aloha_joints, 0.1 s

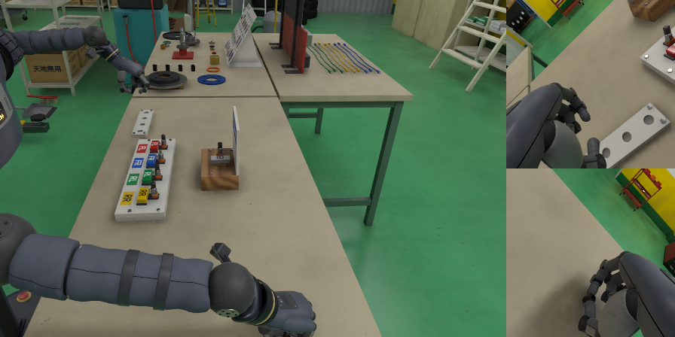R joints 66 56 -72 47 102 -42 -31, 660 -531 5, 6 1 -100, 98 16 6, 1, tips 17 34 106, 20 57 108, 6 44 70, -10 40 62, -21 39 57. L joints 122 110 -119 126 80 -57 4, 401 419 123, 5 -1 -100, -96 26 -5, 14, tips 17 -27 106, 18 -67 108, 7 -44 74, -10 -40 66, -21 -39 60. Torso joints 653. Base. Camera 478 -925 621, 22 82 -52, 97 -24 3
[2.121, 1.911, -2.068, 2.199, 1.394, -0.996, 0.069, 0.14, 0.017, -0.027, 0.106, 0.018, -0.067, 0.108, 0.007, -0.044, 0.074, -0.010, -0.040, 0.066, -0.021, -0.039, 0.060, 1.146, 0.981, -1.264, 0.815, 1.780, -0.734, -0.532, 0.01, 0.017, 0.034, 0.106, 0.020, 0.057, 0.108, 0.006, 0.044, 0.070, -0.010, 0.040, 0.062, -0.021, 0.039, 0.057, 0.653, 0.000, 0.000, 0.000]

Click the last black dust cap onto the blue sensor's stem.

[2.121, 1.912, -2.068, 2.200, 1.394, -0.996, 0.068, 0.14, 0.017, -0.027, 0.106, 0.017, -0.067, 0.108, 0.007, -0.044, 0.073, -0.010, -0.040, 0.066, -0.021, -0.039, 0.060, 1.173, 1.006, -1.270, 0.863, 1.749, -0.755, -0.485, 0.00, 0.020, 0.050, 0.098, 0.022, 0.040, 0.098, 0.006, 0.044, 0.068, -0.010, 0.040, 0.060, -0.020, 0.039, 0.054, 0.653, 0.000, 0.000, 0.000]
